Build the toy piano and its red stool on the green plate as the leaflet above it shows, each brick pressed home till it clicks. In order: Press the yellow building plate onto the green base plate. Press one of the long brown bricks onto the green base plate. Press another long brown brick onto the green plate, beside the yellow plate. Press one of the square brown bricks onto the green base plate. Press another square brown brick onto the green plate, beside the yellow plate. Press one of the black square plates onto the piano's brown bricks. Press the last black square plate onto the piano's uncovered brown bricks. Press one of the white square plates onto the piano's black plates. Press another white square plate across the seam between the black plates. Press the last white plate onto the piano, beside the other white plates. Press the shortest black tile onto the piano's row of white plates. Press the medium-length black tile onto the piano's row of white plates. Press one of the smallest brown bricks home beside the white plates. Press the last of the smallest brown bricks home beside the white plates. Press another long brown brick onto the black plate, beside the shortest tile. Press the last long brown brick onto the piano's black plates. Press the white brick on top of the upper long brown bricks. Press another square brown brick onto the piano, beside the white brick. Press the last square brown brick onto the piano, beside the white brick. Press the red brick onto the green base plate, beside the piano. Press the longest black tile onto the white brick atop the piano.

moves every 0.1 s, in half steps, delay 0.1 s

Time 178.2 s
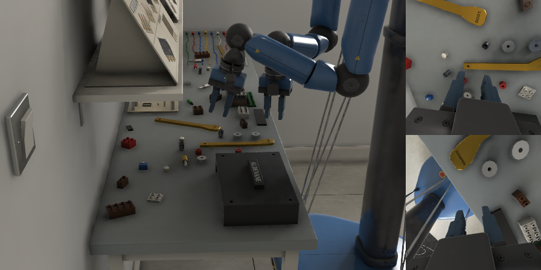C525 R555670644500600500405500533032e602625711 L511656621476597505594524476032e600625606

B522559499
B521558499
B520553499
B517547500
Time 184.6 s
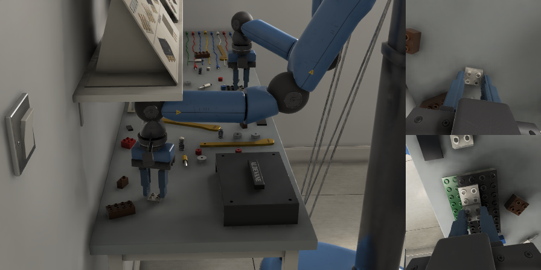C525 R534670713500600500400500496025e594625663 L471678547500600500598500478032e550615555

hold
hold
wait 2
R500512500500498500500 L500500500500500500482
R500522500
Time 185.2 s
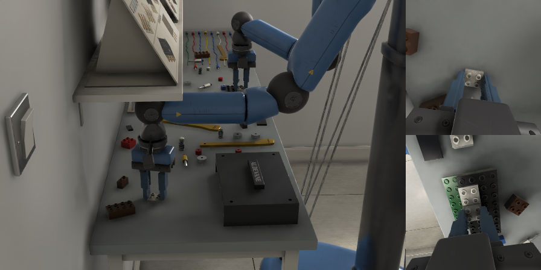C525 R534670713500600500400500496025e595625662 L471679547500600500598500479032e550615555

R501520501
hold
hold
hold
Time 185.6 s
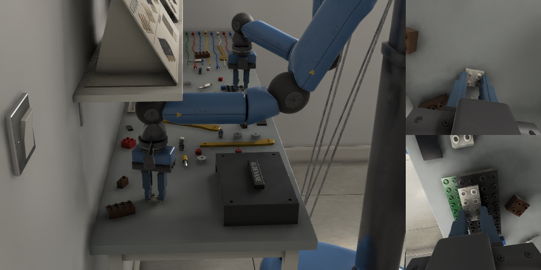C525 R534671713499600500400499495025e594624663 L471679547500600500598500479025e550614555

hold
R500508500500500500510 L499492504491500503500
R500500500500500500507 L499484504479500507500
L500472508459500512500
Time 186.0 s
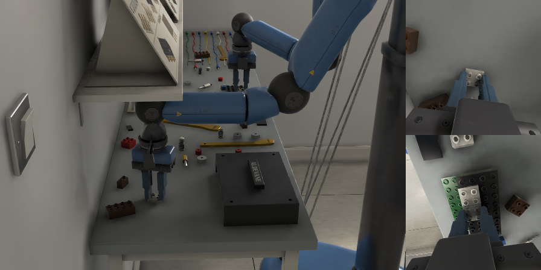C525 R534671713499600500400499496025e595625662 L471679547499600497598500479025e551615556

L501460518445498518500
L507454547442496521500
L514456576450494521500
L522466602465494518500
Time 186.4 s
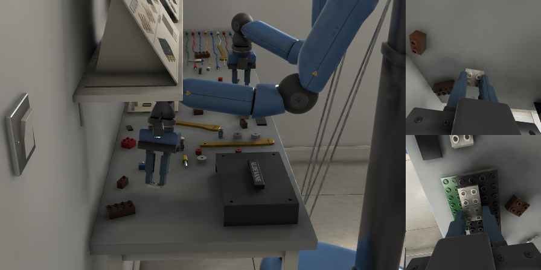C525 R534671713500600500400500496032e595625662 L471671552487592462598505479025e558618564

R499498499 L529478618480494514500
R496488490501502499500 L542492619497492508500
R495478475503506497500 L556498614511492506500
R491476442504512496500 L573502602524490499500
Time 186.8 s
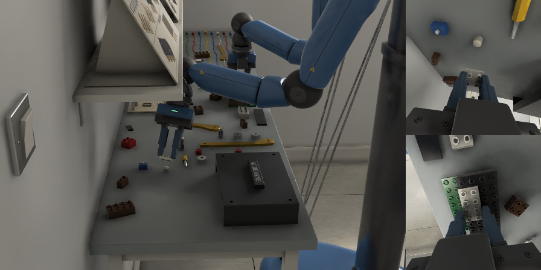C525 R534670713500600501400500496032e595624662 L478666577479582446598513483025e563619574

R488476411506518494491 L587504591534490495500
R497480391506522497500 L598506583544490488500
R509486384501524501500 L606508573548490483500
R523490390496524504500 L600506562550490482500
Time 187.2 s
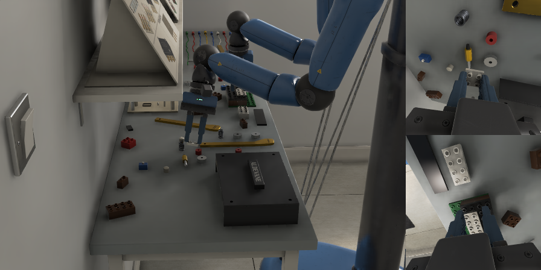C525 R532665695503600505400503509029e602624662 L497666597485593465599513493025e571621574

R533492403491522506500 L590504549547490482500
R529494430491516506500 L566502533535494485500
R519496456494510503500 L539502520521496490500
R510498479496506501500 L517502509511498494500
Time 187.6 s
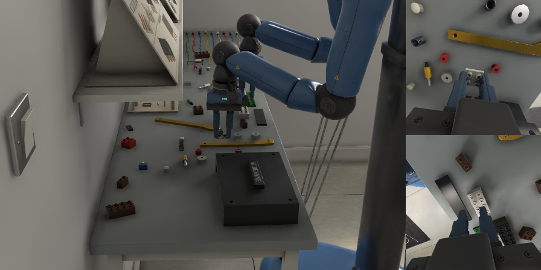C525 R538663675500600502403500524023e615621664 L516667608497600495600503502025e582624567

hold
hold
hold
R500500500 L501500501
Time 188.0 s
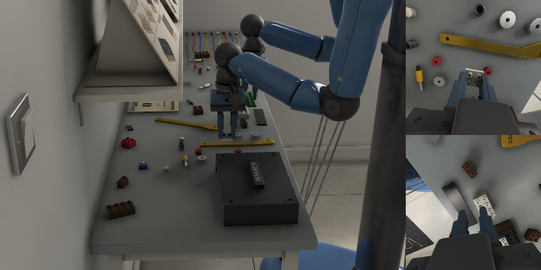C525 R539663672500600500404500526023e617620665 L518667609500600500600500503025e583624566

B500497500
B500490500
B500483500
B500476500
